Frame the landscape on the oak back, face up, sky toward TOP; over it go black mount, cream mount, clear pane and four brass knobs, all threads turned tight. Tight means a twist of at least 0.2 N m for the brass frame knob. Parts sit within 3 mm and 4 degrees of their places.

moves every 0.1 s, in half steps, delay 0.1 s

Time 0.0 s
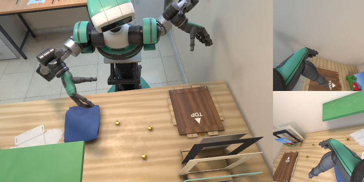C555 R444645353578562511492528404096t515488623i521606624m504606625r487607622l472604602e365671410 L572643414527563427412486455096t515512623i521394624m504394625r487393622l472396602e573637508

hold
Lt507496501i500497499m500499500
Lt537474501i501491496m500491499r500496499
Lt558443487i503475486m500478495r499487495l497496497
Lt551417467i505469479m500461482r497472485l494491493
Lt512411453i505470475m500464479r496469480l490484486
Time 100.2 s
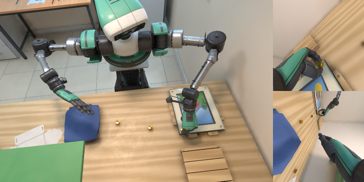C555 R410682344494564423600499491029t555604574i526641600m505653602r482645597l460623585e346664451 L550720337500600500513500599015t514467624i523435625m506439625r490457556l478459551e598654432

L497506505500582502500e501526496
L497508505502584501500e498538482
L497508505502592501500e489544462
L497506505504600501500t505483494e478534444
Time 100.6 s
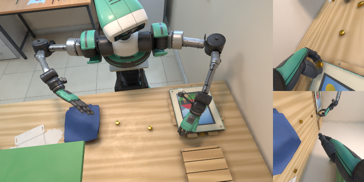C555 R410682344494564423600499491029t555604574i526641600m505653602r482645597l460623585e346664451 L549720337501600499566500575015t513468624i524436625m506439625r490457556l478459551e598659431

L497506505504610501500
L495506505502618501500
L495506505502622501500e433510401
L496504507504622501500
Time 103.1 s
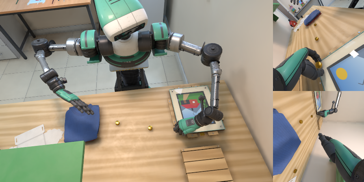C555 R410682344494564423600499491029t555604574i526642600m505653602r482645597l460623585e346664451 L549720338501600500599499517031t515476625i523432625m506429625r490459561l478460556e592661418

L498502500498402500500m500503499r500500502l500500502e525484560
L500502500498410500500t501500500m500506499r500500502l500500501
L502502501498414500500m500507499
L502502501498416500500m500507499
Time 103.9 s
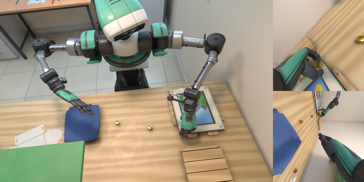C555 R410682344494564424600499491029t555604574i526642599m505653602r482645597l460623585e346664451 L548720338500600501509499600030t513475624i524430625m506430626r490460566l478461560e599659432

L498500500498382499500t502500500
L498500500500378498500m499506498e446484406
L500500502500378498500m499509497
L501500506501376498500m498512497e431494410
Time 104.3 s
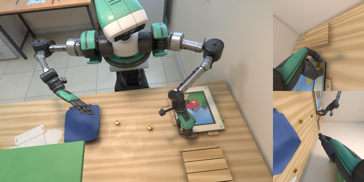C555 R410682344494564424600499491029t555604574i526642599m505653602r482645597l460623585e346664451 L548720337499600500435499576032t515475624i524432626m508425627r490460566l478461560e591656418

L503500512503376497500m497515496
L504502517505376497500m494518495e425494428
L506502523506374499500m491520493e421474437
L506500533508372500500i500499500m489522493e426472450
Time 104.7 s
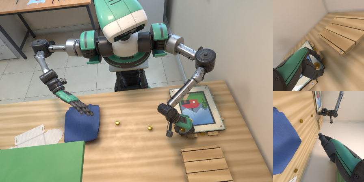C555 R409683343494564424600499491029t555604574i526642599m505653602r482645597l460623585e346664451 L547720333499600496400499502033t516475624i524432625m515422628r490460566l478461560e576655401

L499492513498504500500m489522492e502502501 B500500500
L493490514498534499500t499500500m492515493e519506512
Lm498509495
L494500493m499507496
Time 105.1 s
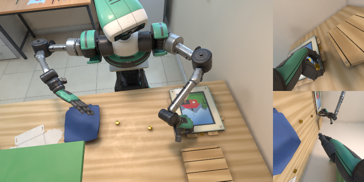C555 R410681345494564423600499491029t555604574i526642599m505653602r482645597l460623585e346664451 L550719333499600494402498478026t516475624i524432625m504436623r490460566l478461560e572652398

Lm500506498
Lt500501500i500499500m501505499
Lt500506500i500494500m500500499
L494498501500498502500m499498499
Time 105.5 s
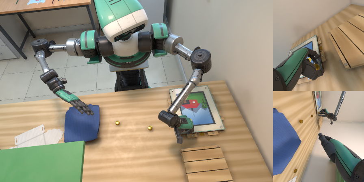C555 R410682344494564424600499491029t555604574i526642599m505653602r482645597l460623585e346664451 L549719332500600494403499474027t515475624i524431625m504434624r490460566l478461560e571652397

Lm500497500
L496500501500496500500m500498500
L498482500500498500500m501498501
L498460500500502500500m501498501
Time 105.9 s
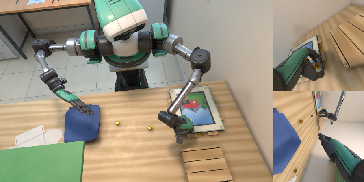C555 R409682344494564423600499491029t555604574i526642599m505653602r482645597l460623585e346664451 L548719332500600494404498473038t515481624i524426625m504429624r490460566l478461560e570652397

L500460500500504502500m503498501
Lm502498501
L500498502500500500500m502498501
L500500500
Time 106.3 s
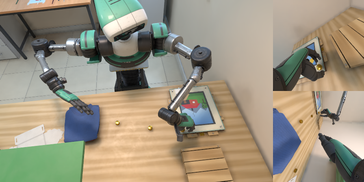C555 R409682344494564423600499491029t555604574i526642599m505653602r482645597l460623585e346664451 L548713332499600494403498475040t515481624i524426625m506427625r490460566l478461560e571650397

Lt500499500i500501500m500501500
L500504510504500499500t500497500i500502500e499490502
L502510526510500498500t500499500i500501500e501486506
L502516526510500500500t500496500i500502500m500502500e498490500
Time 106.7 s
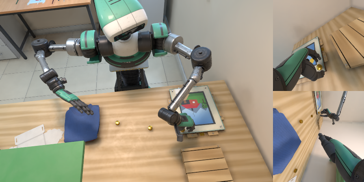C555 R409682344494564423600499491029t555604574i526642599m505653602r482645597l460623585e346664451 L548713333500600495403498474038t515480624i524426625m506427625r490460566l478461560e571649398

L500524516t501489498i499506499m500506498r500500498l501500498
L499524506502500500500t500499500i500501500m500501500r500501500l501500500
L500526502r500500501
L500518500i500498500r500500501l500500501
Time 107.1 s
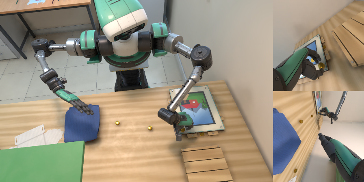C555 R409682344494564423600499491029t555604574i526642599m505653602r482645597l460623585e346664451 L549718337500600500403500474027t516473623i523431625m506431624r490460565l479461559e571649398

hold
hold
Ri500501498 Lt500499500m500501500
L500500500500502500500t500495500i500504500m500505500
Ri500502497
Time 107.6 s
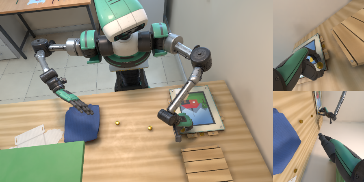C555 R409682344494564423600499491029t555604574i526642599m505653602r482645597l460623585e346664451 L549720337500600500403500474033t515477624i523429625m506429625r490460566l479461560e571650397

Ri501503497 L500500502500502500500t500495500m500505500
Lt500496500i500504500m500505500
L500500500500510500500t500499500m500505500
Ri500502497 L500500500500548500500t500501500i500504500m500505500
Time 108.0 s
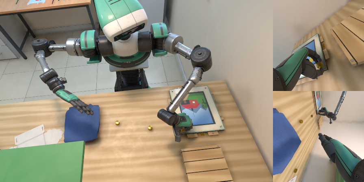C555 R409682344494564423600499491030t555604574i527644597m505653602r482645597l460623585e346664451 L549720337500600500403500476023t515473625i523434625m506436625r490460566l479461560e571650397

Ri500501499 L502500500500588502500i500504500m500502500e548484544
Ri499500500 L500500502502612501500m500499500
Ri500499501 L499500502502618500500t500495499i500501500m500502499e570490576
L499502502500620500500t501486497i499503499m500507498r500500498l500500498
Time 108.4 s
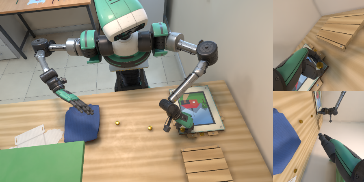C555 R410682344494564423600499491030t555604574i527644596m505653602r482645597l460623585e346664451 L549720337500600500408500539022t515474625i523437625m506437626r490460566l479461560e580648405

L499502502500620502500t502478493i499508497m500511495r500500497
L499502502502618501500t502478493i499511496m500511495l501500497
L499502502502614501500t501479493i499512496m499512495r500500497
L499502502500604502500r500500497l501499497
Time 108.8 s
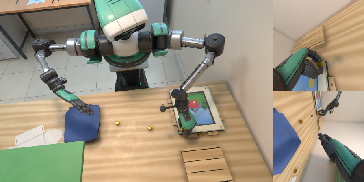C555 R410682344494564423600499491030t555604574i527644597m505653602r482645597l460623585e346664451 L549720337501600501469500595016t516469624i524436625m507439625r490460563l479461557e594651423

L499502502500592502500
L499502504500584502500i498514495r500500497l500500498
L499502504503582503500t499480493i498516495m500510496l500500498
L497502505503582503500t497481493i499516495m500509496r500499497l500500498
